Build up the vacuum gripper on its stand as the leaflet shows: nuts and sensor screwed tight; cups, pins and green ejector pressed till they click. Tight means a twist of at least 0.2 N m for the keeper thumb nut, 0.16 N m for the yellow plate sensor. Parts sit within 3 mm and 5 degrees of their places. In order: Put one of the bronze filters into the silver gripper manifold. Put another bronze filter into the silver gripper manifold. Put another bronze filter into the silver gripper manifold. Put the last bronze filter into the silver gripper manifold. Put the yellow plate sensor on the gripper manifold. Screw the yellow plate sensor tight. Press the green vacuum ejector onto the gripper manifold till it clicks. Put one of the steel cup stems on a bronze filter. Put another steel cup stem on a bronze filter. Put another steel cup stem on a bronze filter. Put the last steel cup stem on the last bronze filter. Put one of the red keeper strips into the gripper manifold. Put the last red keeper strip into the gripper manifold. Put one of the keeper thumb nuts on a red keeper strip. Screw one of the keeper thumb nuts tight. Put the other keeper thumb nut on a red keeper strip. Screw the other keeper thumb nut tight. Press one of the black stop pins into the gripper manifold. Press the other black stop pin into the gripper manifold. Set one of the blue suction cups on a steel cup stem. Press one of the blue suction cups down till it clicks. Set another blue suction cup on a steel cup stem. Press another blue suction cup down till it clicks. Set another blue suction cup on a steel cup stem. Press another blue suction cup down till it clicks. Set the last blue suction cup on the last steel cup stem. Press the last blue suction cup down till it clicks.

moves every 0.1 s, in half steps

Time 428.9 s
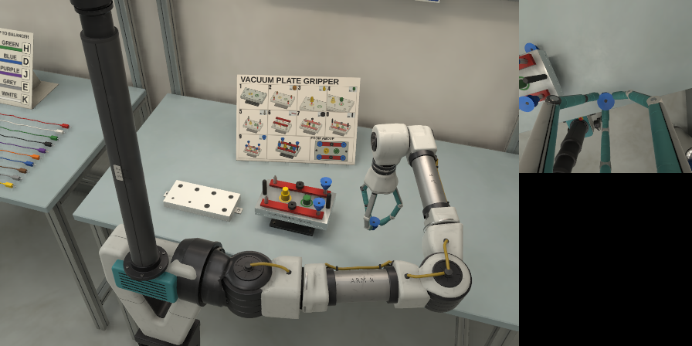C543 R567773490500600500543500410027t500480698i518510699m483510699e582722405

R363456562500496500500
R363456562500496500500
R363460562500494500500e483482608
R361464561
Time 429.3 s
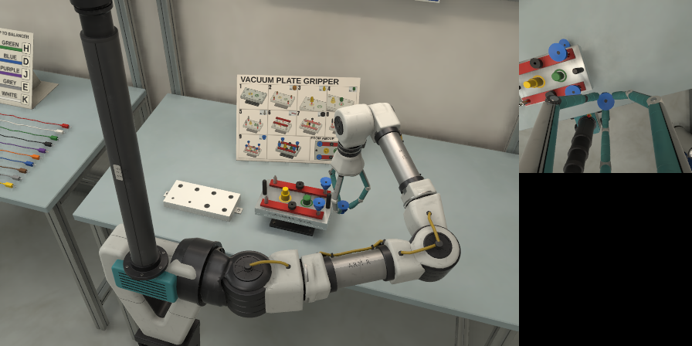C543 R549767498501600500545500411027t500480698i518510699m483510699e580721422

R361468561499496502500e470468610
R361470561499496502500e464464608
R361476563499496502500e455462611
R359482563502496501500e450460606
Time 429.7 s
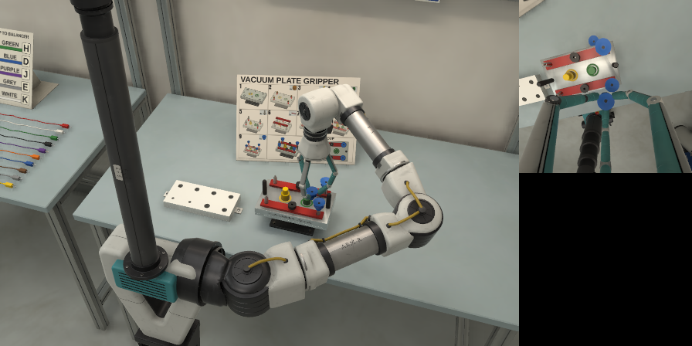C543 R525763509500600500548500412027t500480698i518510699m483510699e574715440

R359490563502496501500e442456605
R362506559502494501500e439470600
R371524556e439486594
R400544544
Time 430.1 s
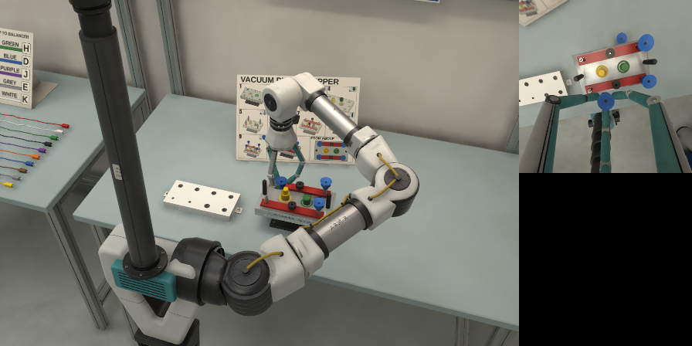C543 R507762518500600500550500413027t500480698i518510699m483510699e564709457

R435556528
R467546513
R484528503
R494512500
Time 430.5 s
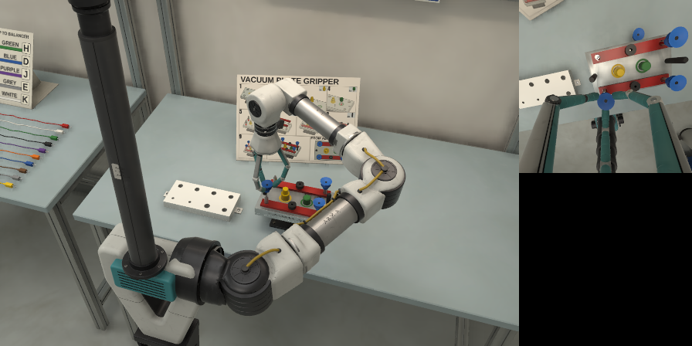C543 R496770523500600500550500414027t500480698i518510699m483510699e561712463

hold
Rt500507499i490495497m510494496
Ri489495497m511493496
Rt500508498i488495496
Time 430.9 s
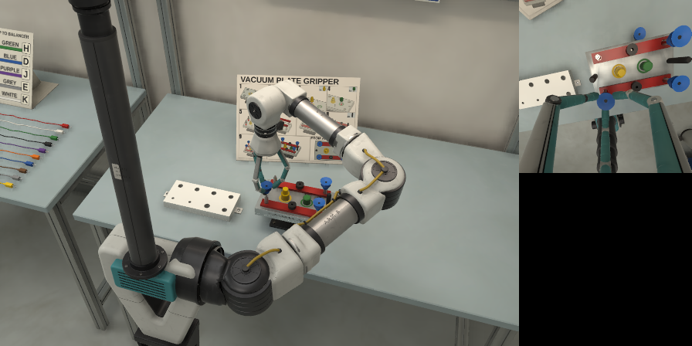C543 R496771523500600500550500414027t500480699i518510699m483510699e561712463

Rt500507498i490495497m510494497
Rt500506498i491495497m509496497
Ri492495497
Rt500505499i493496498m508496497
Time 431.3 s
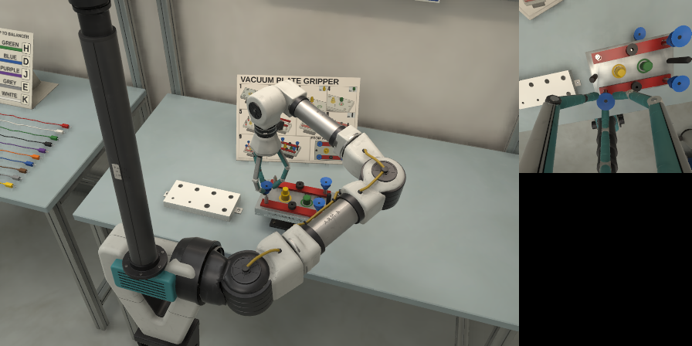C543 R496771523500600500550501414028t500480699i518511699m483510699e561712463

Ri492495498m509495497
R496498499501500498500t500507498i490494497m511494496
R495502496503500497500m510495497
R493508496504498493500t500507498
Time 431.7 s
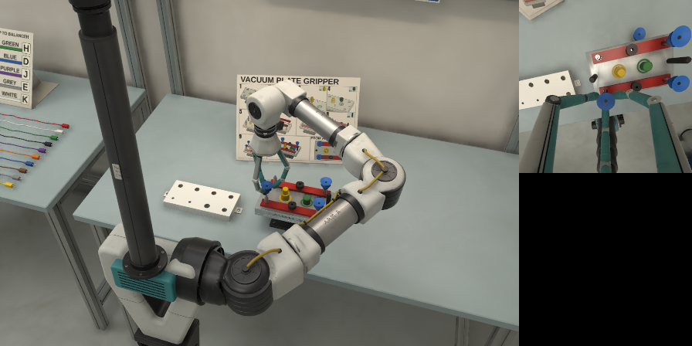C543 R496771523500600501550501414028t500480699i519511699m483510698e561712463

R494512494506498494500
R495514494
R497516497503500497500
R497516497
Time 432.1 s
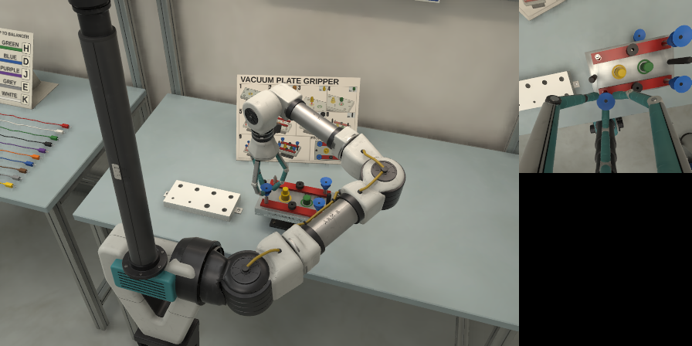C543 R496773522503600503551501414028t500480699i519511699m483510699e561713463

R496518499
R496516499
R498512499
hold
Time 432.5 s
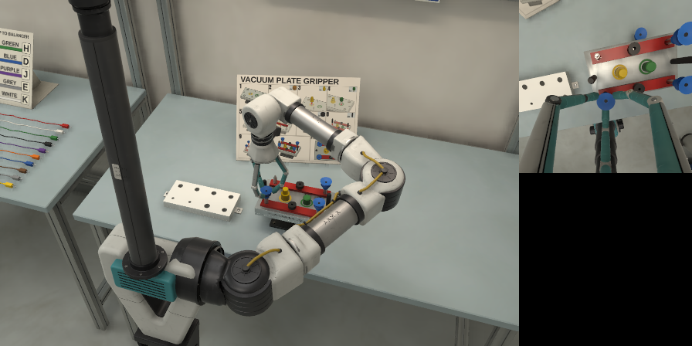C543 R496776522503600503551501414028t500480699i519511699m483510699e561714463

hold
hold
Rt500503499i495497498m505497498
R498498499500498500500t500499500i500500501m500500501
Ri501501500m499501500
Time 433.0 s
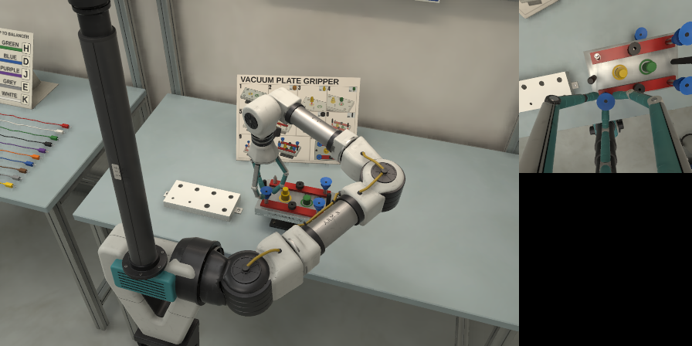C543 R496776522503600503551501414030t500479699i519511699m482510699e561714463

R498496499500500500500t500499500i502501500m499501500
R498488499497502501500t500498500m499501499
R498478499497502503500t500497500i503501500m498501500
R497470501494502505500t500497500i502501500m497502500
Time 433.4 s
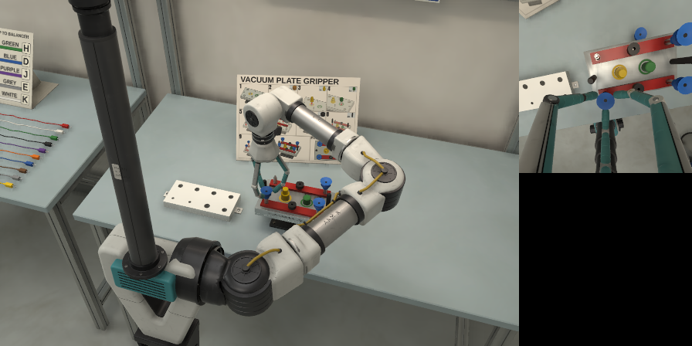C543 R496775522502600502551501414035t500476699i522512699m480512699e561714463

R499468502494500505500t500502501i499499501m501499501
R499474502i497498501m503498501
R498484499497498501500t500504500i496498500
Rt500505500i495498500m504497500
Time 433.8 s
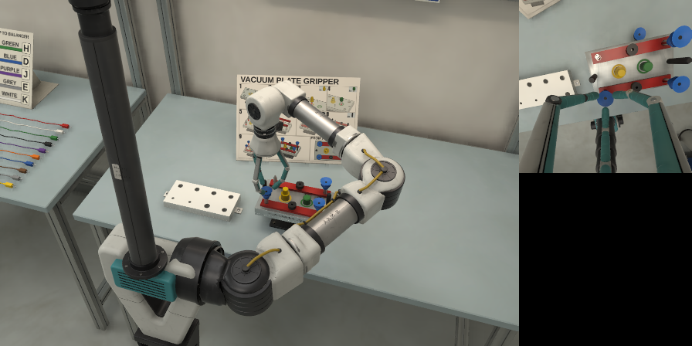C543 R496772523500600500551500414029t500479699i519511699m482510700e561713464

R496496499500500500500t500505500i495498500m505497500
R498498499500500500500t500505500i496498500m505497500
R498498499t500505500i496497500m505498500
Rt500505500i496497500m505498500
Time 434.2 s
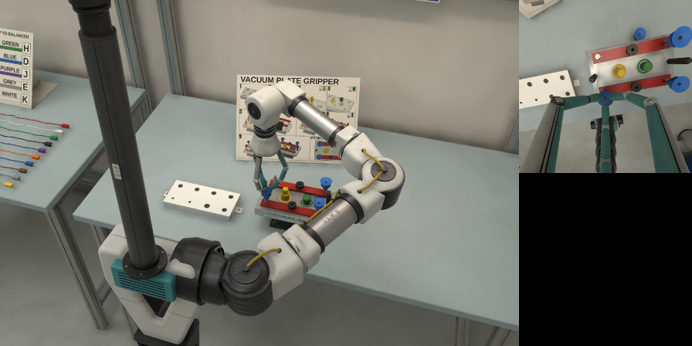C543 R496771523500600500551500414017t500485699i514508700m488507700e560713464

Rt500505500i496497500m505497500
Rt500505500i495498500m504497500
Rt500505500i495498500m505497500
Rt500505500i495498500m505497500
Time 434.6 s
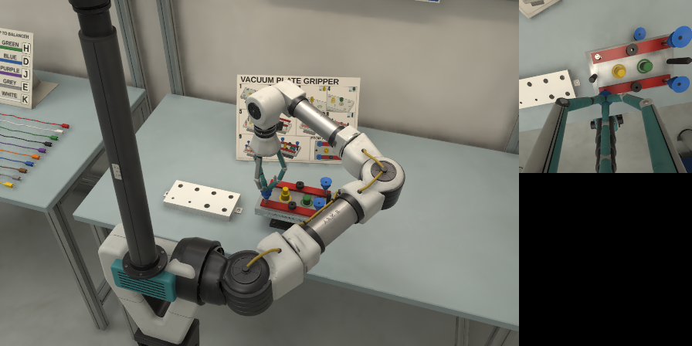C543 R496771523500600500551500414003t500492700i508505700m494504700e560713464

Rt500505500i496497500
Ri496497500
Rt500504498i495497498m506496497
Rt500506498i493496497m509495497
Rt500506498
Rm508495497
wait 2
R498502499
R498506499
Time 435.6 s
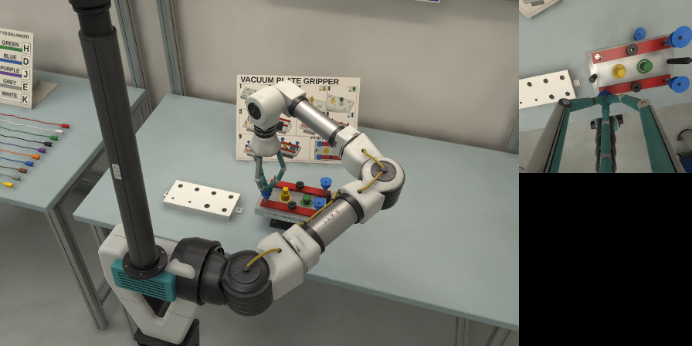C543 R496772523500600500551500414000t500495700i505503700m496503701e560713464

R498510499
R497510497
R497512497t500505498
R497514497m507496497
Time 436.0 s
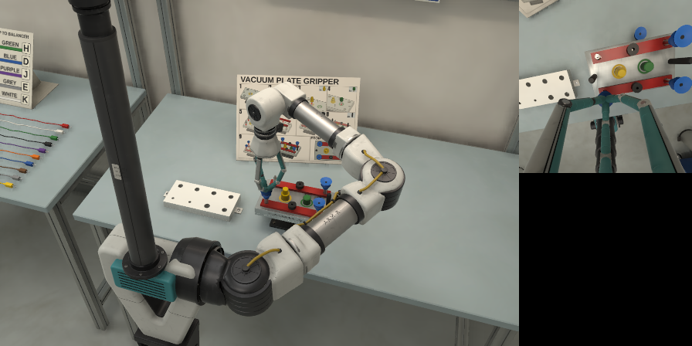C543 R496773523500600500551500414000t500495700i505503700m496503700e561713464

R498516499t500509496i488493495m512493495
R498520499t500520492i476486488m524485488
Rt500529486i465480480m535479479
hold
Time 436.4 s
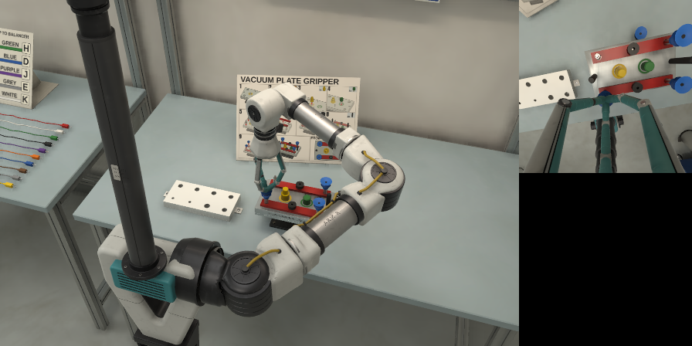C543 R496773522500600500551500414000t500496699i505502699m497503699e561714464

hold
Rm534479480
hold
Ri467481481
hold
R500510500
R500504500
R500498500
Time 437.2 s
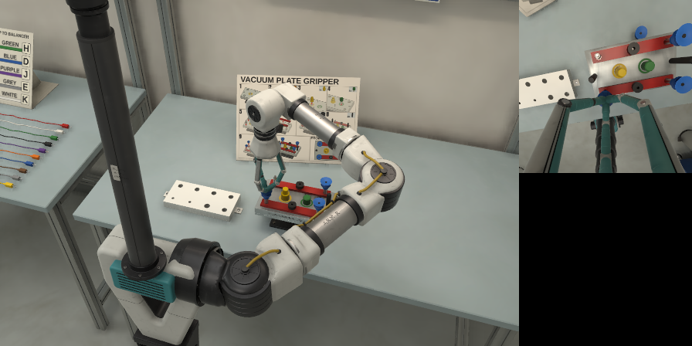C543 R496773522500600500551500414000t500497699i504502699m497503699e561714464

R500494500t500526488
R498490499t500515492i479488488m522487488
Rt500493498i501501497m498500497
R496490499t500478501i518510500m481510500
